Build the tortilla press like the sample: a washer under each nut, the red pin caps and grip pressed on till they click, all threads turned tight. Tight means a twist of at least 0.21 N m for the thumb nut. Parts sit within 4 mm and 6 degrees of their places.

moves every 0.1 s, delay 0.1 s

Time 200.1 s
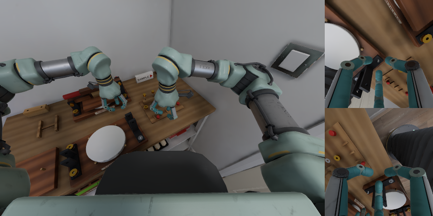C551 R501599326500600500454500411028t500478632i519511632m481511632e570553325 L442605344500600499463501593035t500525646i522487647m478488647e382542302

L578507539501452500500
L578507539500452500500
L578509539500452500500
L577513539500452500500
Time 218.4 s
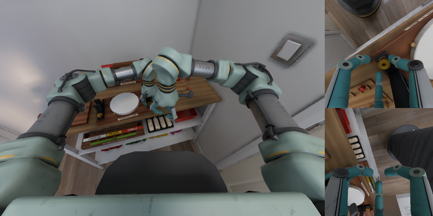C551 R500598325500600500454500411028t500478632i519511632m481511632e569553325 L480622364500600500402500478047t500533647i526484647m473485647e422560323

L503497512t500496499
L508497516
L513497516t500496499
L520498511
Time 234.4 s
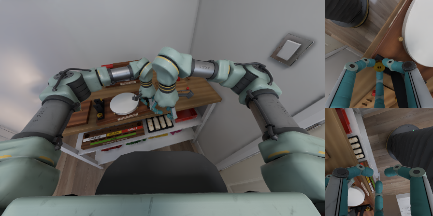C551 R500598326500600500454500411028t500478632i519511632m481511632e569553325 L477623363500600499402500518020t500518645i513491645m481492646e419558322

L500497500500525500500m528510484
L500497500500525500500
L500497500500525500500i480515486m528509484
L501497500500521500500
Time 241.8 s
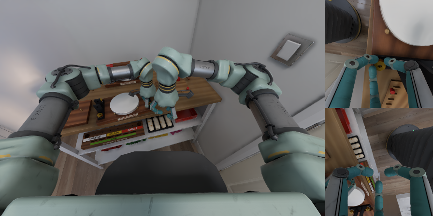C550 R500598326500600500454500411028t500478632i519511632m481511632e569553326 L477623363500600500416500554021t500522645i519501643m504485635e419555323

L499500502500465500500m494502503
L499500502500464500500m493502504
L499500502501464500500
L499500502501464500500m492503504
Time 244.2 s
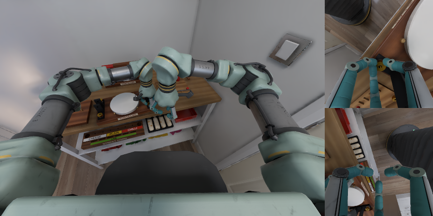C550 R500598326500600500454500411028t500478632i519511632m481511632e569553327 L477623364500600500401500511015t500519645i512494644m505487637e419558324

L494504506501516501500
L499500501500496500500
L499500501500492500500
L499500501
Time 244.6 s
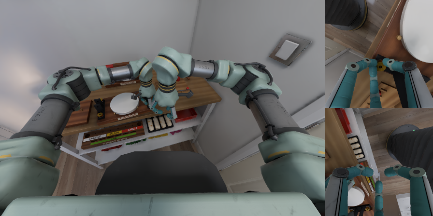C550 R500598326500600500454500411028t500478632i519511632m481511632e569553327 L477623363501600499402501521014t500519645i511494644m504487638e419557324

Li480510486
hold
L500499499500500500500
L500499499
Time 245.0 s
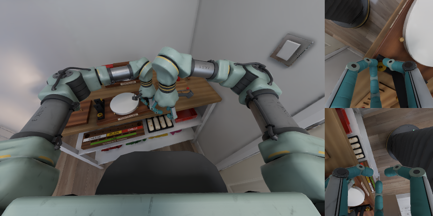C550 R500598326500600500454500411028t500478632i519511632m481511632e569553326 L477622362501600499401501516013t500519645i511495644m504488638e419557323

hold
Li482508488m505515493
hold
Lt500480490i484507491m506516493
L500499499500500500500i485507491m505516493
Li485506491
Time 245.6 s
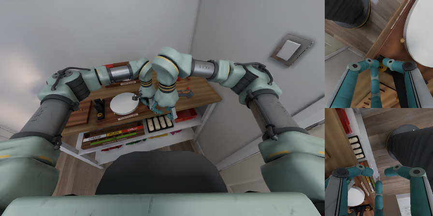C550 R500598326500600500454500411028t500478632i519511632m481511632e569553326 L477622362501600498401502516009t500519645i508498642m503489639e419557323

Li487506491m504515492
Li487504492
Li485507489
Lt500490495i493505495m503506496
Lt500499500i502502500m498500500
Lt500502500i505500501m496498500
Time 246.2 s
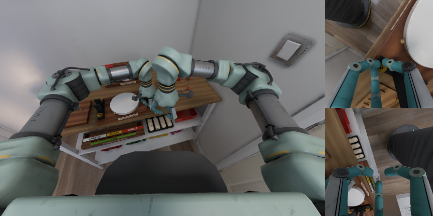C550 R501598326500600500454500411028t500478632i519511632m481511632e569553326 L477622361501600497401502515008t500518645i507500641m502489639e419557323

Lt500503500i506499501m495497501
Lt500503499i506498501m494497501
Lt500507500i510493502m487496503
Lt500510501i511490504m481496506
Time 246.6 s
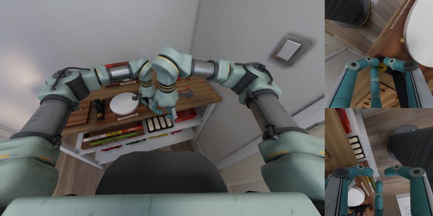C551 R500598326500600500454500411028t500478632i519511632m481511632e569553325 L477622361501600498401502515017t500522645i513499642m498486639e419557322

Lt500508502i510490504m478495508
Lt500502501i506493503m478496507
L500499499i503496502m489502503
L500495500501500501500t500498500i502497501m498504500
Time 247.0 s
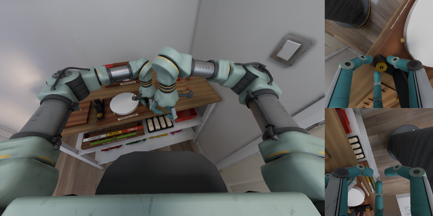C551 R500598326500600500454500411028t500478632i519511632m481511632e569553325 L477622361501600498401502516042t500530646i524489646m474481647e419557322

L499487502502501501500
L499476503
L499462502i500499500m502501500
L499450500
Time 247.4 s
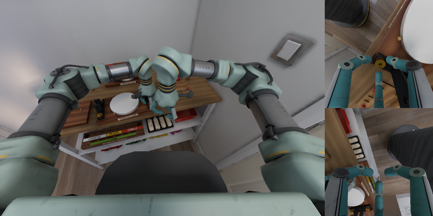C551 R500598325500600500454500411028t500478632i519511632m481511632e569553325 L477618362501600499401501516041t500528646i525487647m475485646e419555322

L500439499
L500439498
L501447498
L501461498
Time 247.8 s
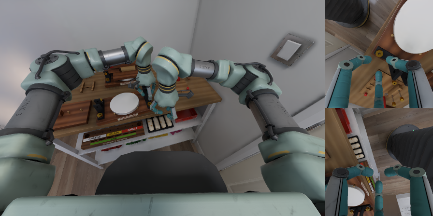C551 R500598325500600500454500411028t500478632i519511632m481511632e569553325 L477601363501600500401501516040t500528646i525486647m476486646e418544322

L501477498
L500488498
hold
hold
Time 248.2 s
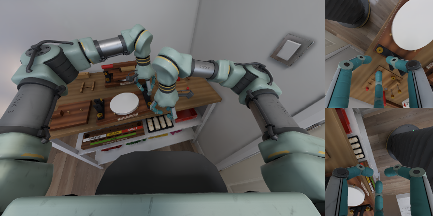C551 R500598326500600500454500411028t500478632i519511632m481511632e569553325 L477594362501600499401501516040t500528646i525486647m476486646e419538322

hold
hold
B505502504
B513506512
B523511522
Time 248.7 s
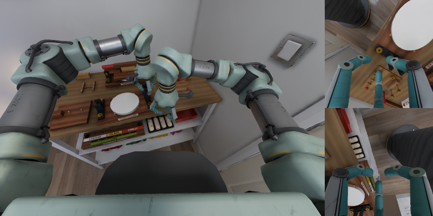C550 R500598326500600500454500411028t500478632i519511632m481511632e569553326 L477593363500600500401500516040t500528646i525486647m476486646e419538323

B532516530
B539520536
B544523540
B546524543
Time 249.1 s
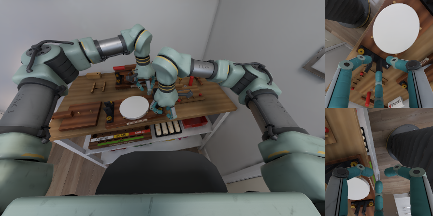C550 R500599326500600500454500411028t500478632i519511632m481511632e571553322 L476594363500600499401501516040t500528646i525486647m476486646e421538321

B545523543
B542522540
B537519535
B530515528
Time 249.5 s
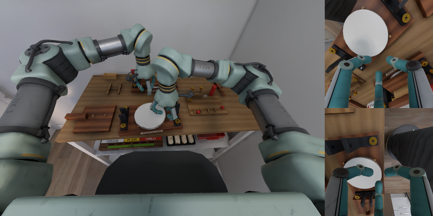C551 R501598325500600500454500411028t500478632i519511632m481511632e572553322 L477594362501600499401501517040t500528646i525486647m476486646e421538320

B521510520
B511506511
hold
hold
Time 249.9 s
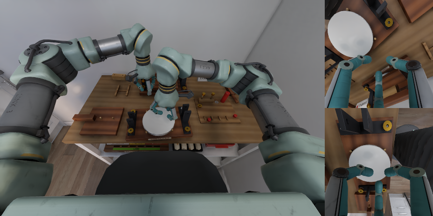C551 R501598324500600500454500411028t500478632i519511632m481511632e570553323 L477594361501600499401501516040t500528646i525486647m476486646e420538320

hold
hold
hold
hold
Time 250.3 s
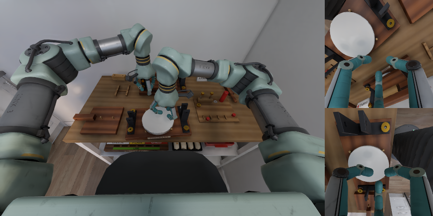C550 R500598326500600500454500411028t500478632i519511632m481511632e569553326 L477593363501600500401501516040t500528646i525486647m476486646e418538322

hold
hold
R503498499
R516498507501497500500
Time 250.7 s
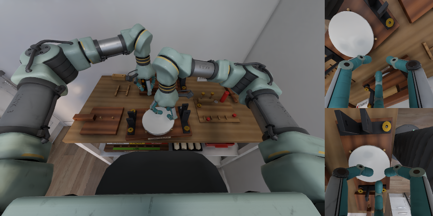C551 R501598325500600500454500411028t500478632i519511632m481511632e569553325 L477594362501600499401501516040t500528646i525486647m476486646e419538322

R533498518501494500500 L500499499
R553498529501490500500
R567497537501487500500
R575497541501485500500
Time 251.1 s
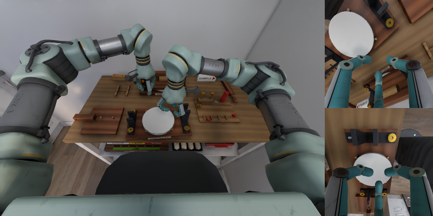C551 R511598331500600500460500409028t500478632i519511632m481511632e577552324 L477594362501600499401501516040t500528646i525486647m476486646e419538322

R578498543502484500500
R578500544502484500500
R577502544502484499500
R577507544502484499500
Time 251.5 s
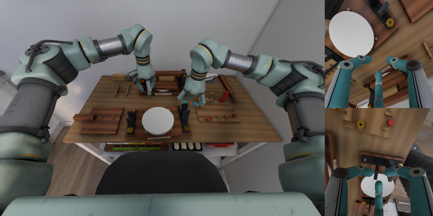C551 R534598345499600502475502403028t500478632i519511632m481511632e596547315 L477594362501600499401501516040t500528646i525486647m476486646e418538322

R576511544502484499500
R577515544502484499500
R576516544502483499500
R576516543502483499500
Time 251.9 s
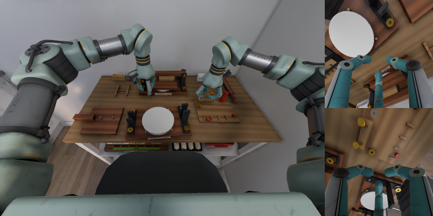C551 R557602360499600503492503400028t500478632i519511632m481511632e607546308 L477594362501600499401501516040t500528646i525486647m476486646e418538322

R575518542502484499500
R569523539502485499500
R560531533502487499500
R541543522
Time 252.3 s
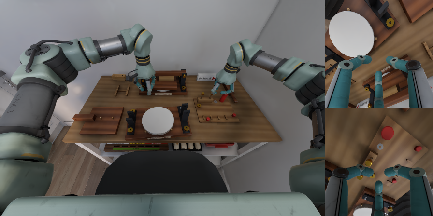C551 R580608373499600504509504400028t500478632i519511632m481511632e610547305 L477594362500600499401501516040t500528646i525486647m476486646e418538322

R522552512
R508553504501498499500
R502547500
R500532499
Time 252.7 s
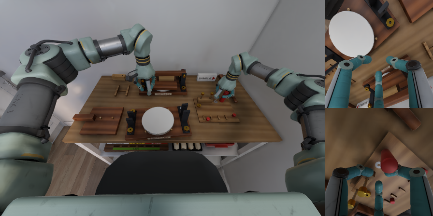C551 R588624378499600505515505401028t500478632i519511632m481511632e608555307 L477594362500600499401501516040t500528646i525486647m476486646e418538322

R499517498
hold
hold
hold
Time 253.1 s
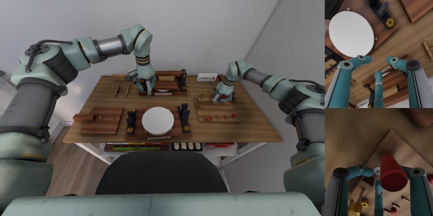C551 R588631378500600505515505401028t500478632i519511632m481511632e607560307 L477594362500600499401501516040t500528646i525486647m476486646e418538322

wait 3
R498497499
R497497498
hold
hold
R499498499
hold
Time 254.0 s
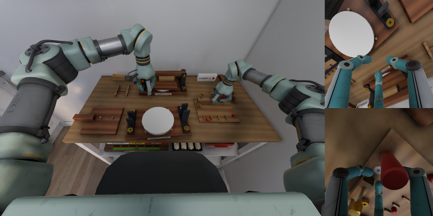C551 R588630378500600505515505401028t500478632i519511632m481511632e607560307 L477594362500600499401501516040t500528646i525486647m476486646e418538322

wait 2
R499501498
R499503498
R499505498
R499505499
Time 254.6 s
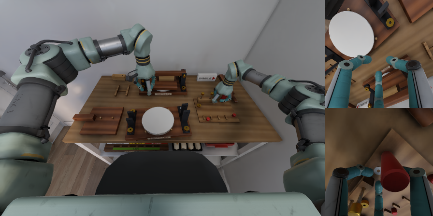C551 R588631378500600505515505401028t500478632i519511632m481511632e607560307 L477594362500600499401501516040t500528646i525486647m476486646e418538322

R499506499
R498506499
R498506499500500499500
R498506499
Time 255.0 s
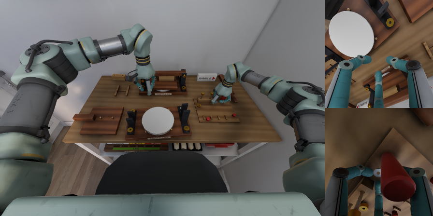C551 R588633378500600505515505401028t500478632i519511632m481511632e607561307 L477594362500600499401501516040t500528646i525486647m476486646e418538322

R499506499
R499505499
R499503498
R499498498i500500501m500500501
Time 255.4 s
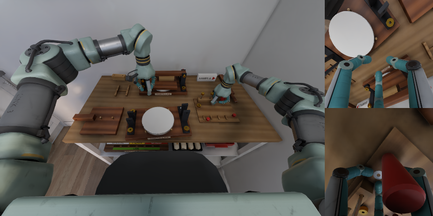C551 R588635378500600505515505401028t500478632i519511632m481511632e606562307 L477594362501600499401501516040t500528646i525486647m476486646e418538322

hold
hold
Rm500500501
hold
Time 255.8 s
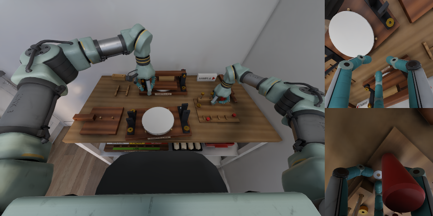C551 R588635378500600505515505401028t500478632i519511633m481511632e606562307 L477594362500600499401501516040t500528646i525486647m476486646e418538322

hold
Rt500505500i496498500m504498500
hold
Ri496497500m504498500
Rt500503500i496497500m504498500
Rt500503500i496498500m504498500
